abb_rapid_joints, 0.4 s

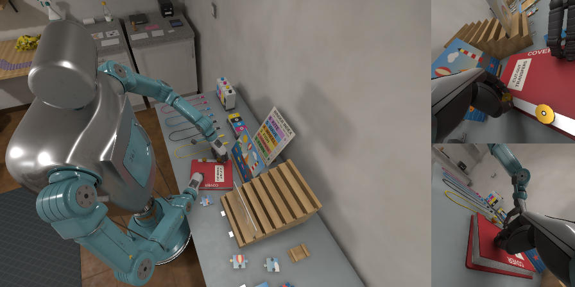R joints 20 28 -72 91 5 -4 23, 336 36 38, 25 45 -86, 42 75 51, 0, tips 16 47 122, 25 50 126, 6 49 125. L joints 31 38 -60 92 41 -42 7, 442 151 44, 0 0 -100, -76 66 0, 16, tips 19 -34 123, 24 -67 125, 6 -62 124. Torso joints 475. Base. Camera 362 -462 1020, 6 59 -80, 100 -8 1
T_ROB_R: MoveAbsJ [20.2,28.2,-71.7,90.8,5.2,-4.0,23.1], vmax, fine, tool0;
T_ROB_R: g_MoveTo 0.0;
T_ROB_R: Set_thumb [15.9,46.9,122.2];
T_ROB_R: Set_index [25.1,50.2,125.6];
T_ROB_R: Set_middle [6.4,49.1,125.3];
T_ROB_L: MoveAbsJ [31.3,38.1,-59.6,91.9,40.9,-42.2,6.6], vmax, fine, tool0;
T_ROB_L: g_MoveTo 15.9;
T_ROB_L: Set_thumb [19.2,-33.5,123.0];
T_ROB_L: Set_index [24.3,-66.6,125.2];
T_ROB_L: Set_middle [5.6,-62.3,123.8];
Set_torso [474.6];
Set_base [0.0,0.0,0.0];

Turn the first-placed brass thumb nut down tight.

T_ROB_R: MoveAbsJ [20.2,28.0,-71.8,90.4,5.2,-3.9,23.1], vmax, fine, tool0;
T_ROB_R: Set_thumb [15.9,47.8,122.0];
T_ROB_R: Set_index [22.9,45.0,123.6];
T_ROB_R: Set_middle [6.0,45.2,123.4];
T_ROB_L: MoveAbsJ [31.9,38.2,-60.3,91.7,42.5,-41.9,4.8], vmax, fine, tool0;
T_ROB_L: g_MoveTo 1.1;
T_ROB_L: Set_thumb [15.4,-51.6,116.0];
T_ROB_L: Set_index [22.6,-54.7,121.6];
T_ROB_L: Set_middle [5.8,-55.8,120.8];
Set_base [-0.1,-0.1,0.0];
